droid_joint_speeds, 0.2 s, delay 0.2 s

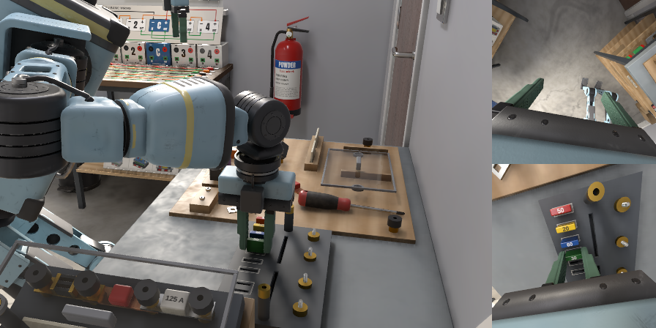R joints 108 99 -83 115 -90 84 -43, 352 -532 842, -1 1 -100, 85 -52 -1, 28. L joints 13 120 34 113 121 -90 37, 418 369 1046, 0 0 -100, 0 -100 0, 110. Torso joints 343. Base. Camera 128 -1147 1255, 29 87 -39, 95 -32 0

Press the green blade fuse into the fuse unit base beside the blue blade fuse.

[-0.06, 0.00, -0.05, -0.03, -0.03, -0.10, -0.03, 1.00, -0.01, 0.02, 0.01, -0.01, 0.01, 0.01, 0.01, 0.00, 0.000, 0.000, 0.000, 0.00]
